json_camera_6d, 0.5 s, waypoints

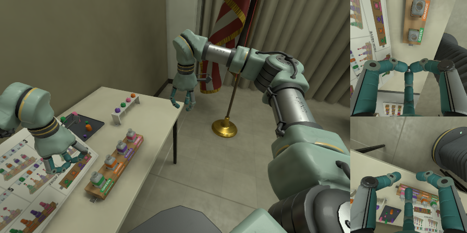R 38 -49 649, 0 77 64, -44 58 -69, 35, tips 0 -26 146, 22 13 146, -22 13 146. L -337 152 496, -1 77 64, 95 -19 25, 6, tips 0 11 130, 10 -5 130, -10 -5 131. Base. Camera 662, 0 -77 -64
{"right": {"position": [0.038, -0.049, 0.649], "rotation": [0.897, 0.283, -0.340, -0.442, 0.577, -0.687], "gripper": 0.035, "thumb": [0.000, -0.026, 0.146], "index": [0.022, 0.013, 0.146], "middle": [-0.022, 0.013, 0.146]}, "left": {"position": [-0.337, 0.152, 0.496], "rotation": [-0.312, -0.609, 0.729, 0.950, -0.190, 0.247], "gripper": 0.006, "thumb": [0.000, 0.011, 0.130], "index": [0.010, -0.005, 0.130], "middle": [-0.010, -0.005, 0.131]}, "base": [0.000, 0.000, 0.000]}

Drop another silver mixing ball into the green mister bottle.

{"right": {"position": [0.038, -0.049, 0.649], "rotation": [0.897, 0.283, -0.339, -0.442, 0.577, -0.687], "gripper": 0.035, "thumb": [0.000, -0.026, 0.146], "index": [0.023, 0.013, 0.146], "middle": [-0.023, 0.013, 0.146]}, "left": {"position": [-0.309, 0.214, 0.587], "rotation": [-0.256, -0.623, 0.740, 0.967, -0.161, 0.199], "gripper": 0.000, "thumb": [0.000, 0.003, 0.124], "index": [-0.004, 0.001, 0.120], "middle": [0.004, 0.002, 0.120]}, "base": [0.000, 0.000, 0.000]}
